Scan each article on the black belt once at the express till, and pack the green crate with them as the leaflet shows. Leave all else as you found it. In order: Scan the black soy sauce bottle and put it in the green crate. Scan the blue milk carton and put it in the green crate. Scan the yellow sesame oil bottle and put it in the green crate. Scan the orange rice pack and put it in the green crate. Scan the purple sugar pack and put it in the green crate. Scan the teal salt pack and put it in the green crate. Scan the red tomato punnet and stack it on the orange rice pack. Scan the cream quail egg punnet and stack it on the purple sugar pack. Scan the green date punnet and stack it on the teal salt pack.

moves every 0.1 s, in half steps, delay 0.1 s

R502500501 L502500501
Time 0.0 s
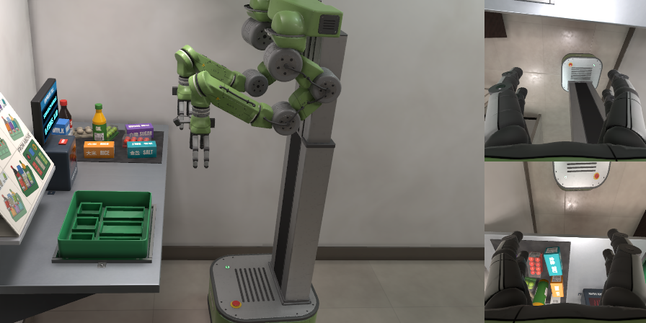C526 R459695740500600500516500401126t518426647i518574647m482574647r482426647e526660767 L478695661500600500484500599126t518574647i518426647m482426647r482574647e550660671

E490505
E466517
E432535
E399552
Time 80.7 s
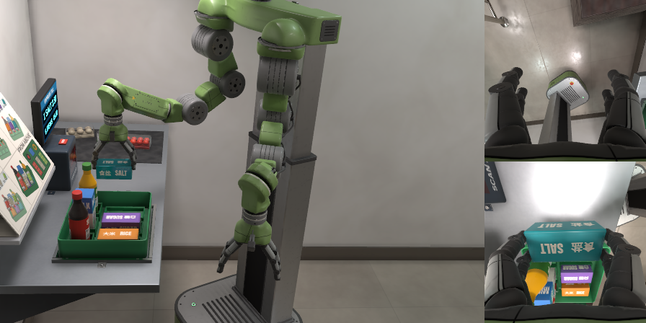C526 R409704650499600501599501512111t519436648i518564648m482564648r482437648e469666693 L522710526500600500401500511126t518574647i518426647m482426647r482574647e532667600

R554514416498502498500
R535530426
R518544440498504498500
R504562461
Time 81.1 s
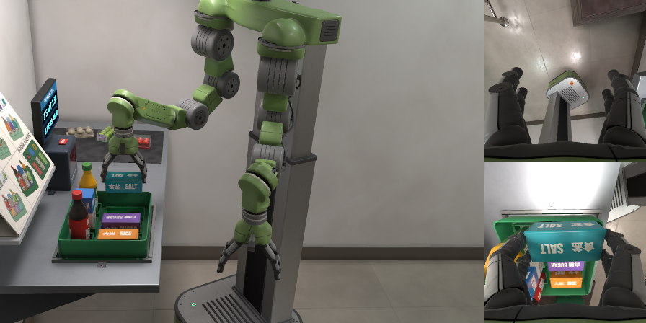C526 R420708632500600501599500512111t519436648i518564648m482564648r482437648e469669687 L522710526500600500401500511126t518574647i518426647m482426647r482574647e532667600

R498570482
R496562496
R498546502
R498538504498500502500
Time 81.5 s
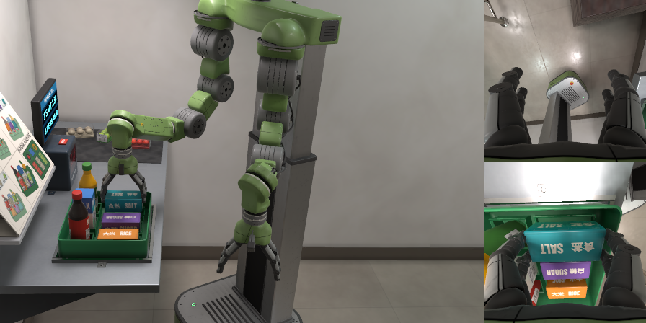C526 R420722626501600501599499510111t519436648i518564648m482564648r482437648e468676684 L521710526500600500401500511126t518574647i518426647m482426647r482574647e532667600

R498532504
R500518504
hold
hold
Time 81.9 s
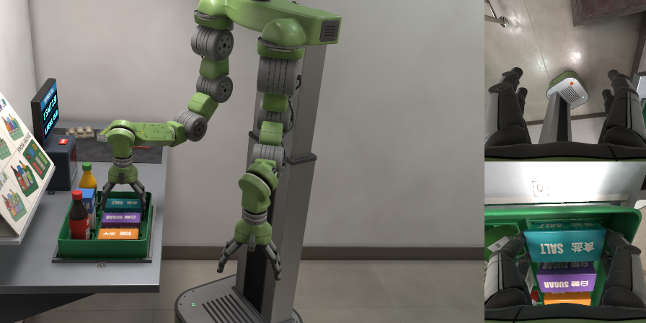C526 R420729626500600500599500510111t519436648i518564648m482564648r482437648e468679685 L522710526500600500401500511126t518574647i518426647m482426647r482574647e532667600

R500502504t500523503i500464502m500464502r500535502
Rt500508501i500488502m500488502r500512502
Rt500499500i500501500m500501500r500499500
Rt500499500i500501500m500501500r500499500
Rt500499501i500501501m500501501r500498501
Rt500499501i500501501m500501501
Rt500499500r500499501
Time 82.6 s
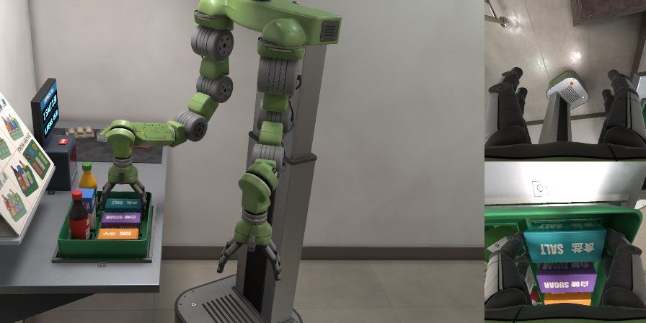C526 R420729627500600500599500510118t519433648i518567648m482567648r482433648e468679685 L522710526500600500401500511126t518574647i518426647m482426647r482574647e532667600

Rr500501500
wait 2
Rr500501500
hold
R500494502
R502476502r500501500
R503456506500502500500
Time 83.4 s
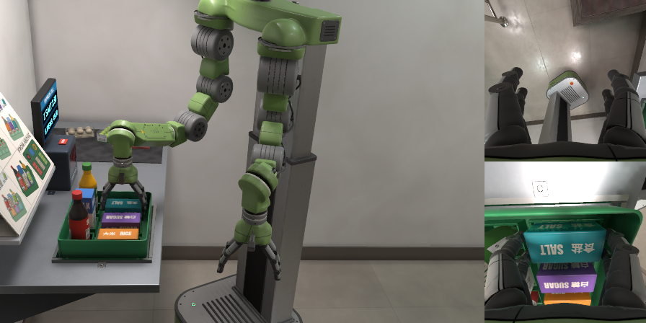C526 R420729627500600500599500510119t519433648i518568649m482568649r482434648e468679685 L522710526500600500401500511126t518574647i518426647m482426647r482574647e532667600

R506440522500510500500i500499500m500499500r500502500
R506434542500518500500t500499500i500498500m500498500r500501500
R490440563500524500500t500497500i500501499m500501499r500497499
R468452580500530500500t500502499i500503498m500503498r500498498
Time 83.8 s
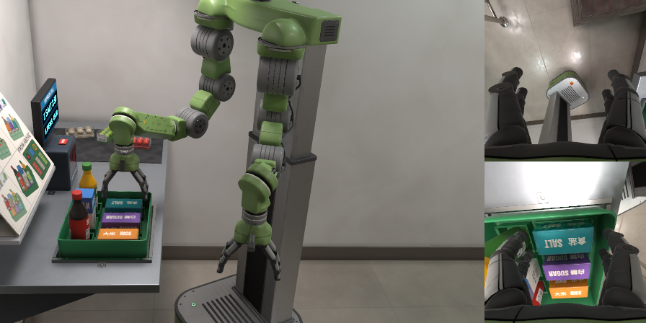C526 R421718631500600500600500503118t519432648i518566649m482567649r482435648e470676688 L522710526500600500401500511126t518574647i518426647m482426647r482574647e532667600

R446466586502532498500t500508499i500498498m500498498r500504498
R432476587502534498500t500512499i500492499m500492499r500509499
R426484590502534500500t500511499i500490499m500490499r500511499
R429490593502536500500t500508500i500490500m500490500r500511500
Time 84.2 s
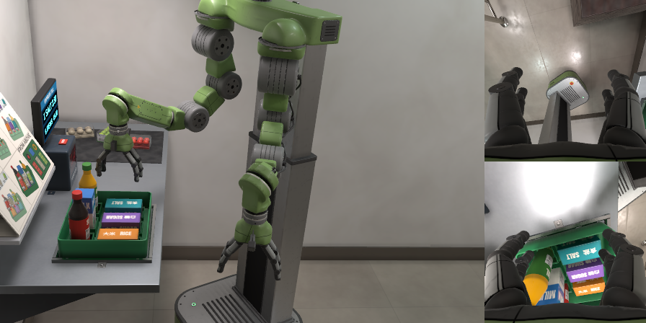C526 R411709647500600499598500481109t519439647i518564647m482564647r482438647e469672692 L522710526500600500401500511126t518574647i518426647m482426647r482574647e532667600

R437496599502536500500t500505500i500490500m500489500r500512500
R444498602502536502500t500504500i500489500m500489500r500513500
R454502607502534502500t500504500i500489500m500489500r500505500
R463506610502534502500t500506500i500490500m500491500r500505500
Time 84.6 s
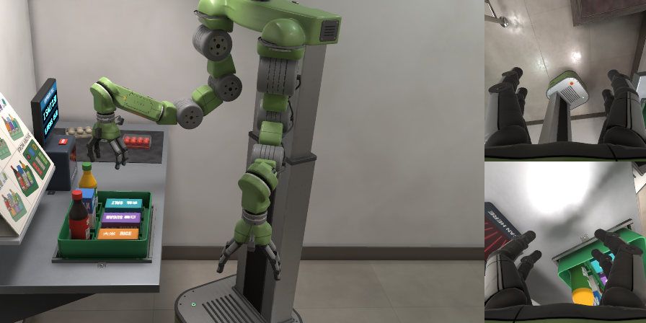C526 R397708667501600499590499456088t519447647i518552647m482551647r482452647e464671696 L521710526500600500401500511126t518574647i518426647m482426647r482574647e532667600

R471510613502536500500t500507500i500496500m500496500r500503500
R479510613502536500500t500508500i500496500m500496500
R487510614502536502500t500504500i500489499m500489499r500512499
R493512615502534502500t500498500i500498500m500498500r500501500
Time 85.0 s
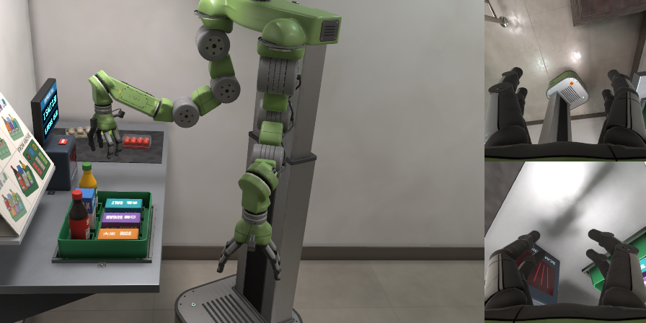C526 R391710690501600499576499435073t519455647i518544647m482544647r482457647e463672701 L522710526500600500401500511126t518574647i518426647m482426647r482574647e532667600

R501512614502534500500t500501500
R507514614502536500500t500502500
R515514615502536500500
R521514612502534500500
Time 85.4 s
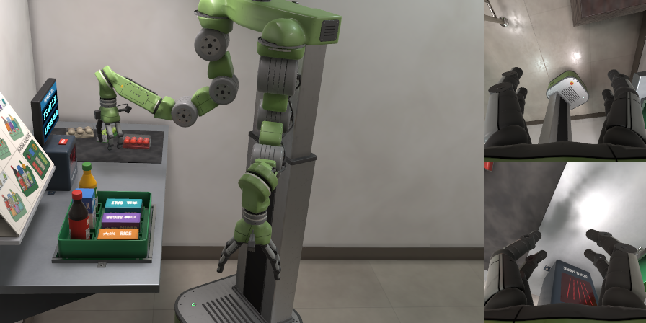C526 R390713714500600499557499418068t518456647i518541647m482541647r482459647e463673706 L522710526500600500401500511126t518574647i518426647m482426647r482574647e532667600

R527514610502534500500
R531516609502534502500
R535516609502534502500
R539516607502534500500
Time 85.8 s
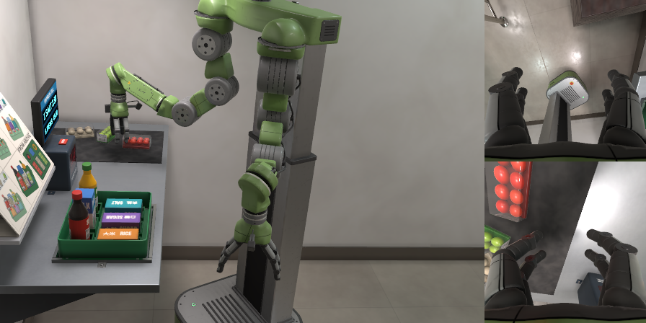C526 R395716738500600499534499406067t518458647i518541647m482541647r482458647e464675711 L521710526500600500401500511126t518574647i518426647m482426647r482574647e532667600

R540516603502534498500
R538514597502532500500
R530510575502526500500
R523506552502518500500
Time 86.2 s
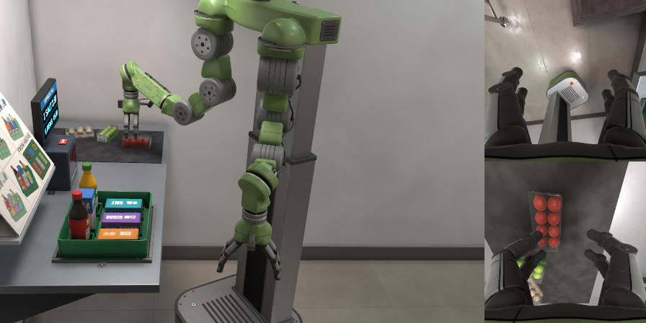C526 R403720759500600499510499401067t518458647i518541647m482542647r482458647e464677717 L521710526500600500401500511126t518574647i518426647m482426647r482574647e532667600

R513504527
hold
hold
hold
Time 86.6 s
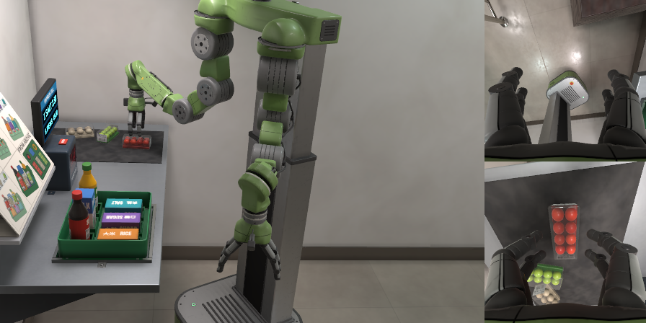C526 R406721767500600499502499400067t518458647i518541647m482542647r482458647e464677720 L521710526500600500401500511126t518574647i518426647m482426647r482574647e532667600

hold
R500510500
R500524500
R500536500
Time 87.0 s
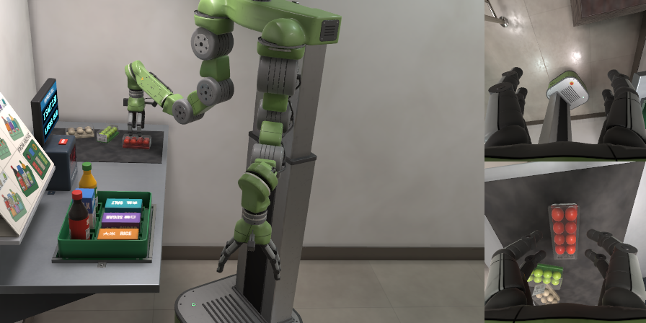C526 R406721766500600500502500400067t518458647i518541647m482542647r482458647e464677720 L521710526500600500401500511126t518574647i518426647m482426647r482574647e532667600

R500540500t500503500i500497500m500497500r500503500
R502536500i500496500m500496500r500504500
R502526500t500507499i500490499m500490499r500510499
R502514502t500501500i500498500m500498500r500502500
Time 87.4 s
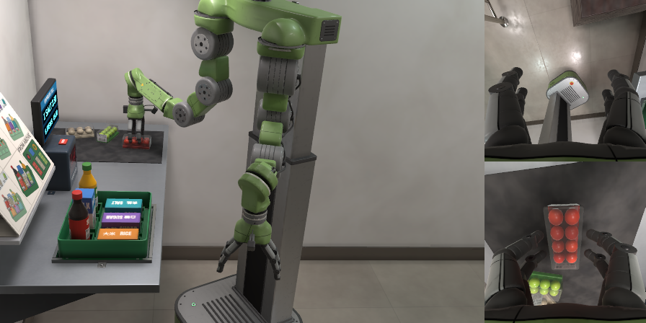C526 R406729766500600500503500400064t518460647i518540647m482540647r482460647e465680719 L521710526500600500401500511126t518574647i518426647m482426647r482574647e532667600

Ri500501500m500501500
Rt500498500
Rt500503500i500497500m500497500r500503500
Rt500505500i500495500m500495500r500505500
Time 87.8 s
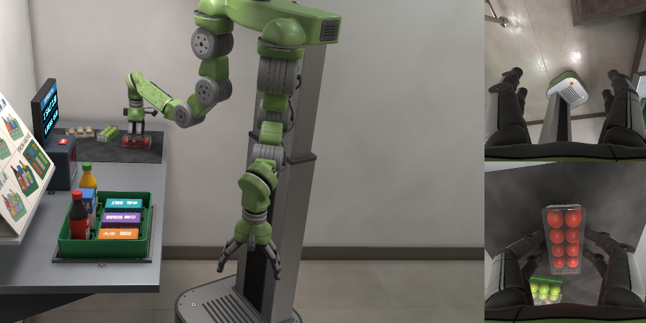C526 R406731766500600500503500400060t518461646i518538647m482538647r482462646e465680719 L521710526500600500401500511126t518574647i518426647m482426647r482574647e532667600

Rt500505500
Rt500505500i500495500m500495500r500505500
Rt500502499i500496499m500496499
Rt500506499i500490498m500491498r500509498
Rt500509498i500485497m500485497r500514497
Rt500510498
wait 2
Rr500514497
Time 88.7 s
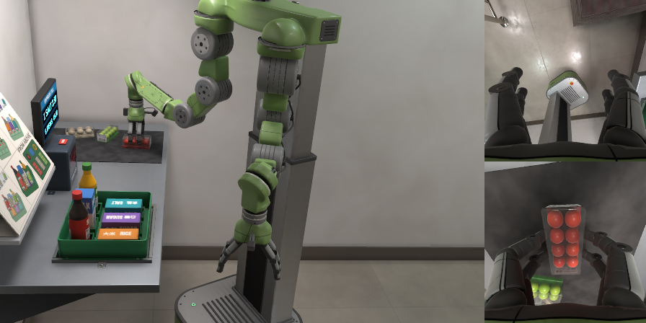C526 R406731766500600500503500400051t518466646i518533647m482533646r482466646e465680719 L521710526500600500401500511126t518574647i518426647m482426647r482574647e532667600

hold
R502498500
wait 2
R502480498
R497462490
R488452463
R478452436
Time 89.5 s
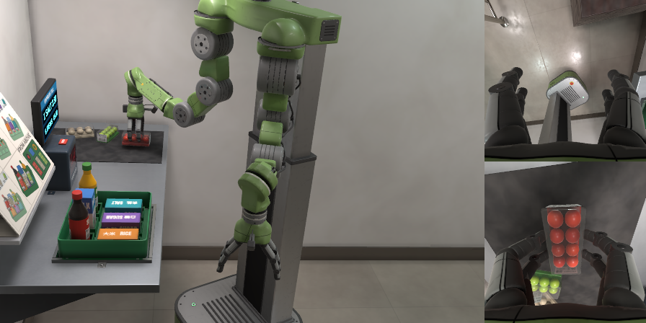C526 R405726765500600500503500400051t518466646i518533647m482533646r482466646e465680719 L521710526500600500401500511126t518574647i518426647m482426647r482574647e532667600

R469458415500498500500
R466466403
R466476397498498498500
R466480397498496500500
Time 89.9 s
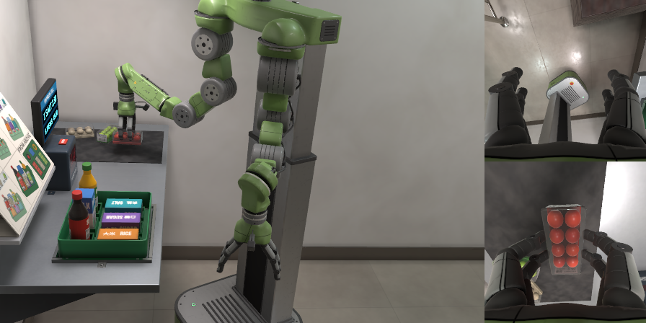C526 R398718746500600501503501400051t518466646i518533647m482533646r482466646e465678714 L521710526500600500401500511126t518574647i518426647m482426647r482574647e532667600

R468484397498496500500
R471486394e494488477 Le500502500
R477488394498498500500
R481490391498496500500
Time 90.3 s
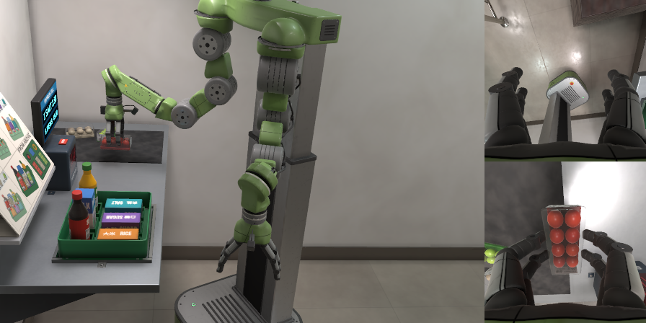C526 R391715724500600501506501400051t518466646i518533647m482533646r482466646e463676709 L521709526500600500401500511126t518574647i518426647m482426647r482574647e532667600

R485492391498496500500
R487490391498496500500
R489490393
R490492400498498500500
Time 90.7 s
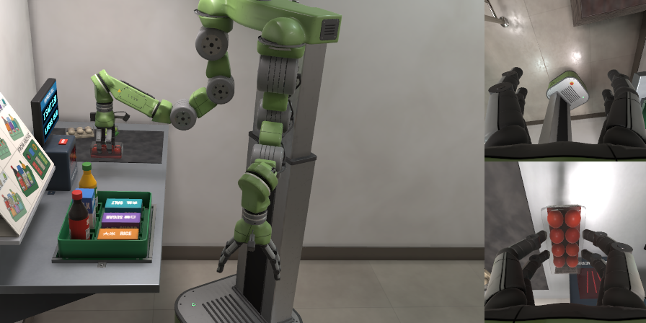C526 R388713701500600501509501400051t518466646i518533647m482533646r482466646e461675704 L521710526500600500401500511126t518574647i518426647m482426647r482574647e532668600

R494494420498498500500
R496494444
R499496472498498500500
hold
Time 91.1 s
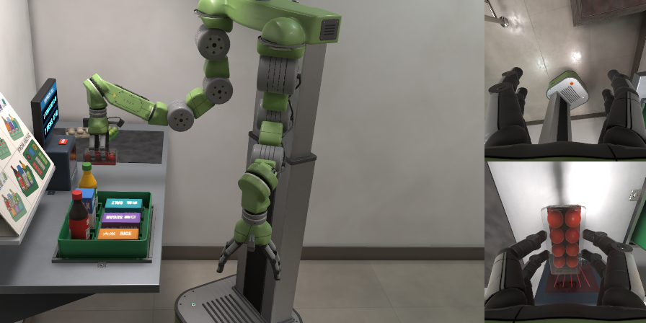C526 R387712685500600501510501400051t518466646i518533647m482533646r482466646e458675699 L521710526500600500401500511126t518574647i518426647m482426647r482574647e532668600

Re508482503
hold
hold
R510496483498498500500
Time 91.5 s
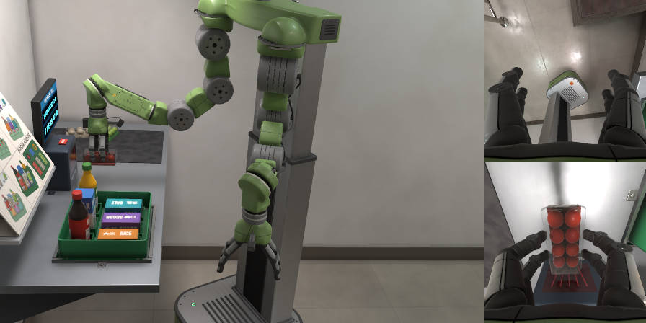C526 R387712685500600500510500401051t518466646i518533647m482533646r482466646e458674699 L522710526500600500401500511126t518574647i518426647m482426647r482574647e532668600

R520494462498496500500
R534492438500494500500
R545490421500492500500
R553490410500490500500
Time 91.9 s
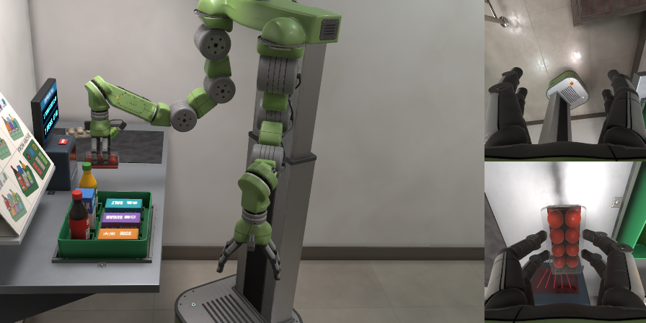C526 R392711675500600500513500401051t518466646i518533647m482533646r482466646e460675697 L521710526500600500401500511126t518574647i518426647m482426647r482574647e532668600

R557490408500490500500
R559490408498490500500
R559490410498490500500
R559492410498492498500
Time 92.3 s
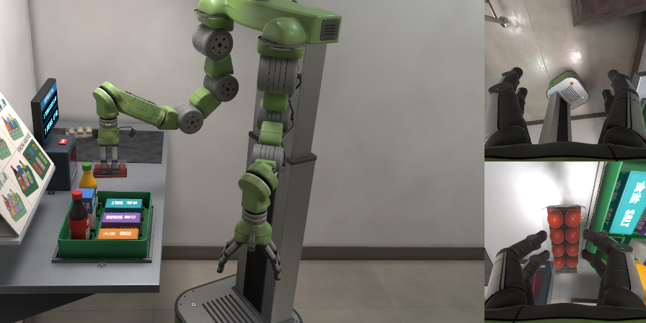C526 R403709656499600501521501402051t518466646i518533647m482533646r482466646e465674693 L522710526500600500401500511126t518574647i518426647m482426647r482574647e532668600

R557492408498494498500
R551492405
R545492401
R536492398498504498500
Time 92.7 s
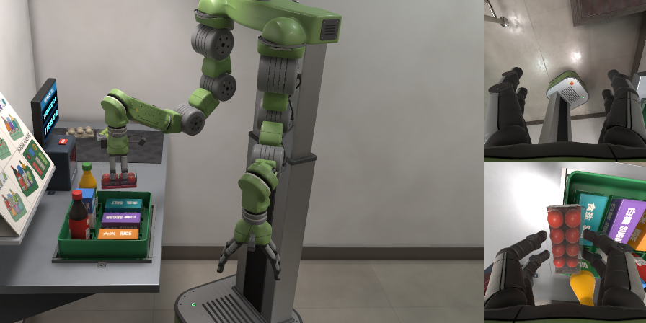C526 R415708635500600501524501403051t518466646i518533647m482533646r482466646e466674687 L522710526500600500401500511126t518574647i518426647m482426647r482574647e532668600

R528494397498506498500
R522496395498508500500
R520498394498510500500
R518500394498510500500
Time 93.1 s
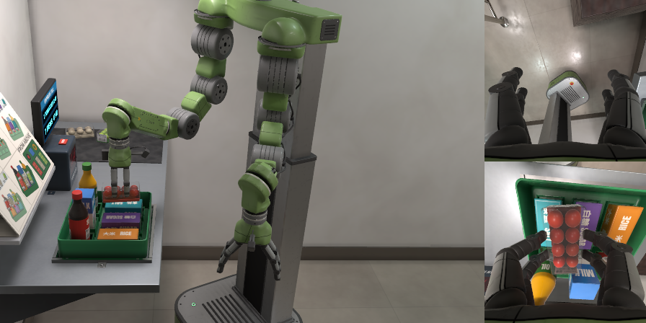C526 R421708613500600501520501402051t518466646i518533647m482533646r482466646e462672674 L522710526500600500401500511126t518574647i518426647m482426647r482574647e532668600

R516502394496510500500
R514510396496510500500
R510518403496508500500
R509526427496506500500
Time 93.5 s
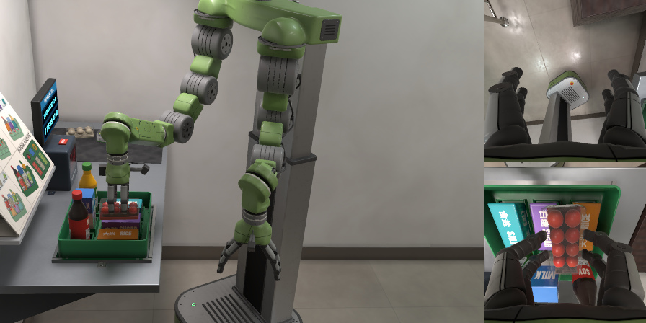C526 R424710590500600501512501401051t518466646i518533647m482533646r482466646e459669657 L522710526500600500401500511126t518574647i518426647m482426647r482574647e532668600

R506532455496504500500
R502532480
R500528496
R498516502
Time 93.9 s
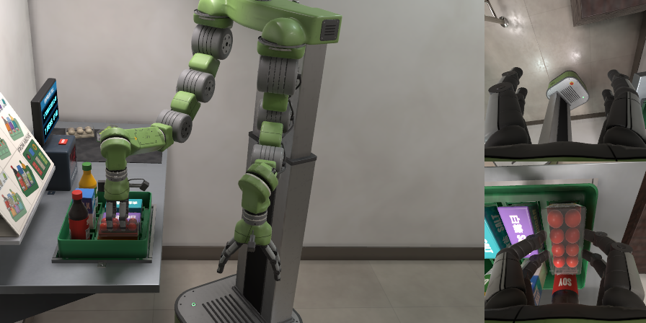C526 R425717581500600501510501401051t518466646i518533647m482533646r482466646e458665650 L522710526500600500401500511126t518574647i518426647m482426647r482574647e532668600

hold
hold
hold
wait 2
R499498506
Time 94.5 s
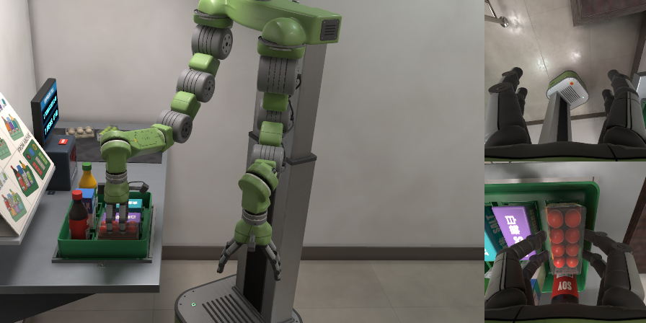C526 R425718581500600500510500401051t518466646i518533647m482533646r482466646e458666650 L522710526500600500401500511126t518574647i518426647m482426647r482574647e532668600

hold
hold
R500498504
Re498480498
hold
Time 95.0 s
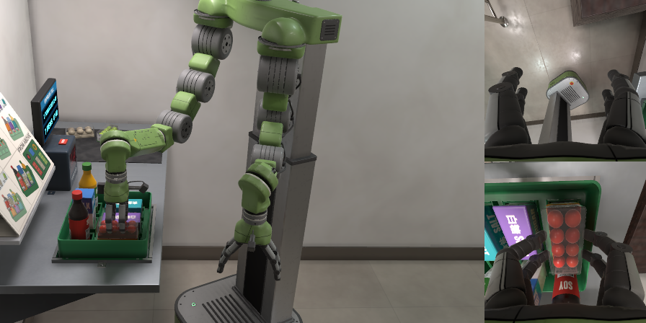C526 R425718581500600500510500401051t518466646i518533647m482533646r482466646e458666651 L522710526500600500401500511126t518574647i518426647m482426647r482574647e532668600

Rt500504499i500493499m500493499r500507499
Rt500499500i500499500m500499500r500501500
Ri500501500m500501500r500499500
Rt500499500i500502500m500502500r500499500
Rt500498500i500502500m500502500r500498500
Rt500497500i500503500m500503500r500497500
Rt500496500i500503500m500503500r500496500
Rt500498500i500504500m500503500r500497500
hold
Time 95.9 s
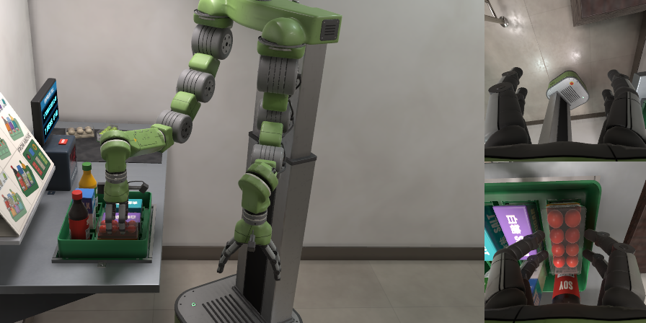C526 R425718581500600500510500401061t518461646i518538647m482538647r482461646e458666651 L522710526500600500401500511126t518574647i518426647m482426647r482574647e532668600

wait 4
R500496502
R500486502
R500470504
R498460518
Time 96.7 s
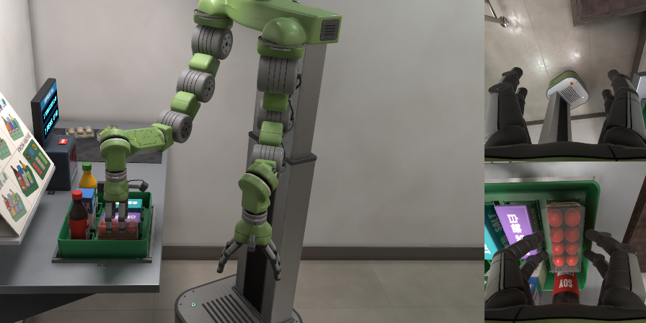C526 R425716581500600500510500401063t518461646i518540647m482539647r482461646e458666650 L522710526500600500401500511126t518574647i518426647m482426647r482574647e532668600

R490458541500498500500
R481464568502494500500
R473472591502490500500
R468482604502490500500t500497500i500502500m500503500r500497500
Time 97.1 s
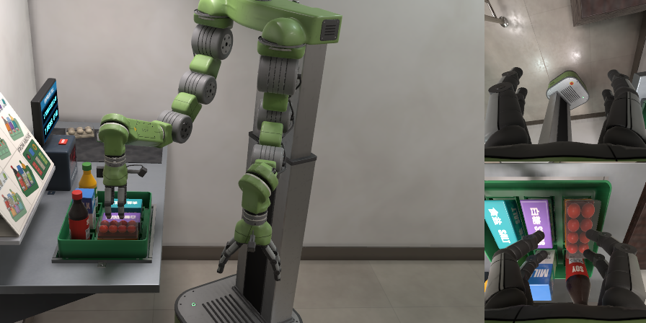C526 R422708591500600500513500401063t518461646i518540647m482539647r482461646e457668655 L522710526500600500401500511126t518574647i518426647m482426647r482574647e532668600

R465490610502490500500
R465498610502488500500i500502500
R466502608502488500500
R464506608502490500500
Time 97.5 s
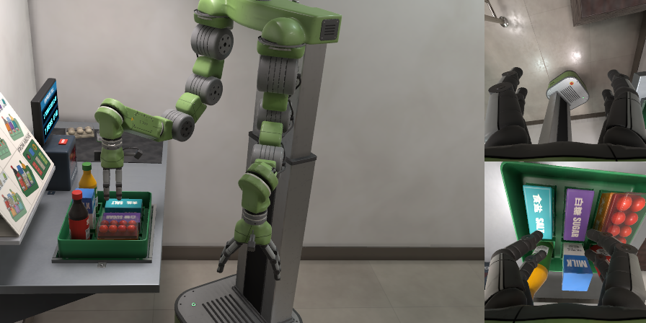C526 R414707613499600499521499402067t518458646i518541647m482541647r482458646e458672669 L522710526500600500401500511126t518574647i518426647m482426647r482574647e532667600

R463508610502490500500
R463508610504490500500
R460508608504490500500
R458510607502492500500
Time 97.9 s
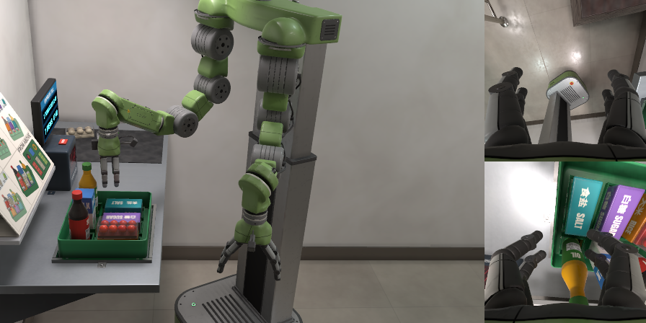C526 R407708635500600499528499404067t518458646i518541647m482542647r482458646e460674682 L522710526500600500401500511126t518574647i518426647m482426647r482574647e532668600

R456512607502494500500
R456510605502494500500
R454510605502494500500
R454510603502494500500
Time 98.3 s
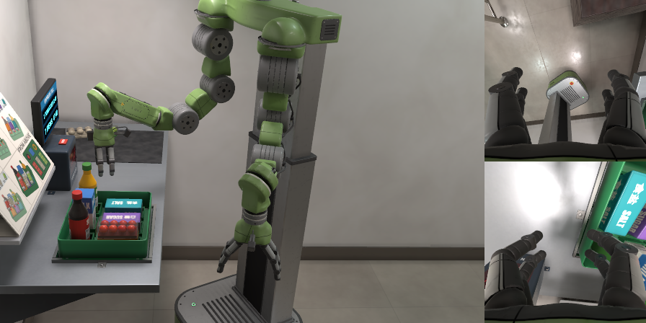C526 R397710657500600499533499406067t518458646i518541647m482542647r482458646e461674691 L522710526500600500401500511126t518574647i518426647m482426647r482574647e532668600

R454512603502496502500
R454510601502496502500
R452510601
R452510603
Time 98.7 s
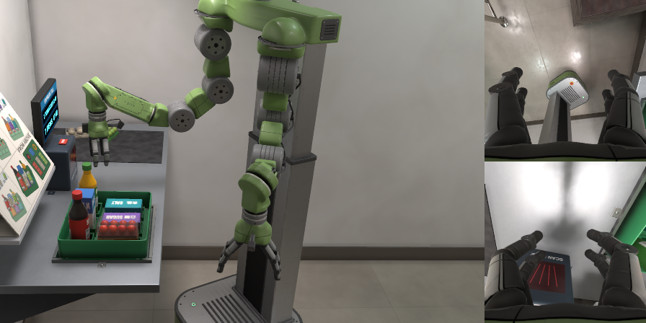C526 R387712679500600500536500407067t518458646i518541647m482542647r482458646e458675697 L522710526500600500401500511126t518574647i518426647m482426647r482574647e532668600

R452510603500498500500
R452508601
R452508601
R454510601502500502500
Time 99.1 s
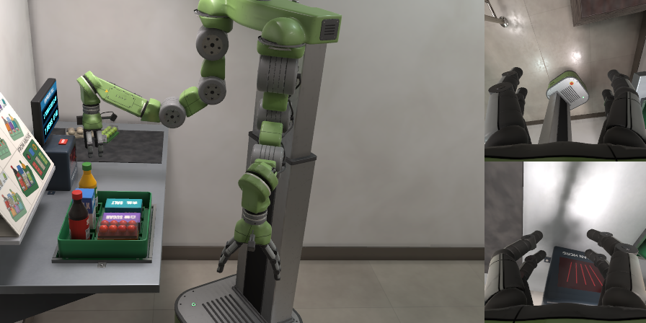C526 R377715700501600499537499407067t518458646i518541647m482542647r482458646e451674702 L521710526500600500401500511126t518574647i518426647m482426647r482574647e532668600

R451510599
R451508599
R452508601
R452508601
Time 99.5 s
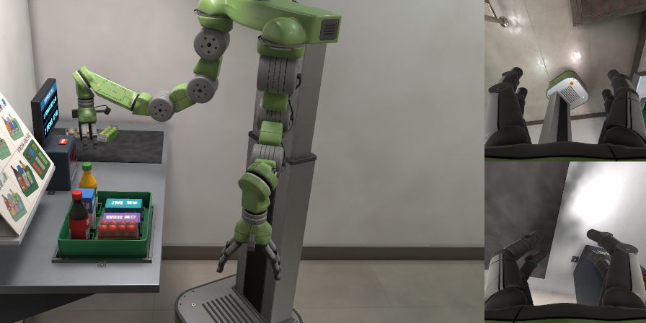C526 R366717721501600499537499407067t518458646i518541647m482542647r482458646e442671709 L521710526500600500401500511126t518574647i518426647m482426647r482574647e532668600

R451508599
R453508597
R453508597502502504500
R460506584
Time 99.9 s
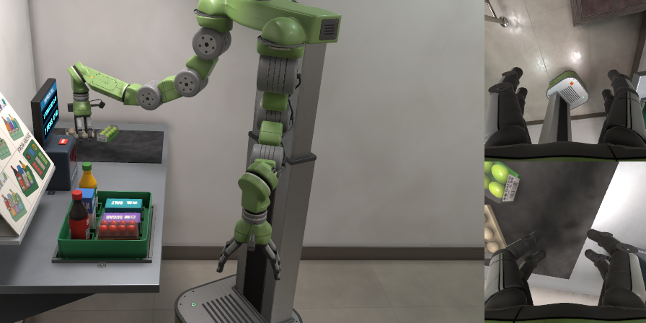C526 R356719742501600499537499407067t518458646i518542647m482542647r482458646e430664719 L521710526500600500401500511126t518574647i518426647m482426647r482574647e532668600

R470502561
R481500536
R493498515
hold
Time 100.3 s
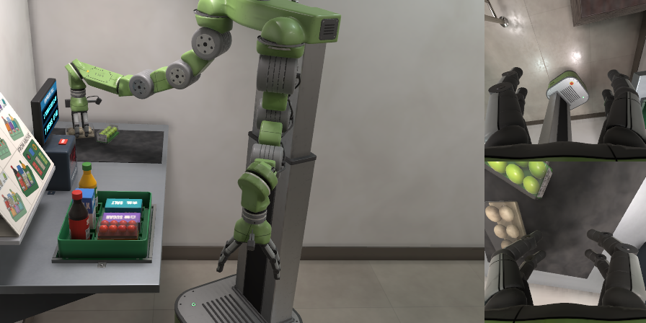C526 R350721754500600500537500407067t518458646i518542647m482542647r482458646e422657727 L521709527500600500401500511126t518574647i518426647m482426647r482574647e532668600

hold
hold
hold
R502500498
R504500496
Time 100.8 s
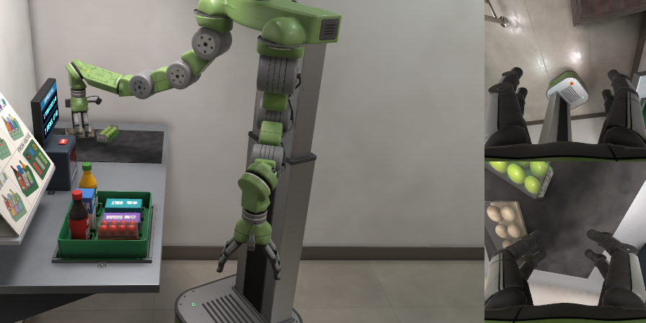C526 R350720754500600500537500407067t518458646i518542647m482542647r482458646e423657727 L521710526500600500401500511126t518574647i518426647m482426647r482574647e532668600

R504498496
hold
Re494462501
Re494462501
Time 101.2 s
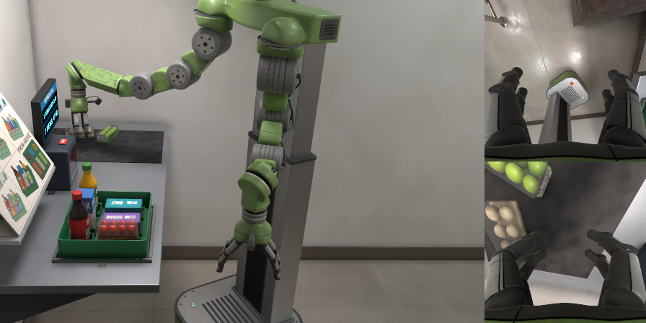C526 R350720753500600500537500407067t518458646i518542647m482542647r482458646e423657726 L521710526500600500401500511126t518574647i518426647m482426647r482574647e532668600

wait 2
B499498500
B497489500
B494475500
B491462500
